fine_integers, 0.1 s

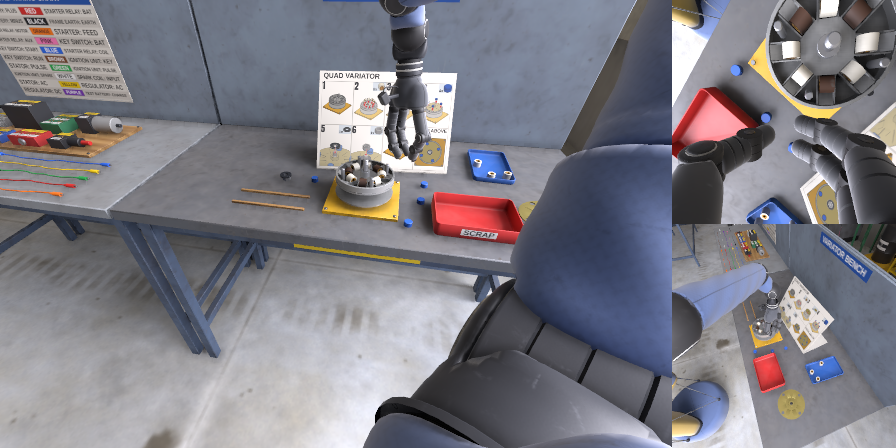R 520 -694 139, -17 1 -99, 95 -27 -16, 19, tips 0 -22 176, 15 21 178, -15 20 178. Base. Head -43 39. Camera 116 -66 483, 57 -53 -63, -68 -73 0
52044,-69363,13916,-24142,-18213,1877,1949,0,-2164,17637,1517,2059,17846,-1517,2011,17812,0,0,0,-7481,6775

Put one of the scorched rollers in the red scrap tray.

53885,-68331,14151,-25170,-16810,2024,1966,0,-2163,17702,1517,2036,17858,-1517,2043,17859,-3,-2,3,-7475,6775
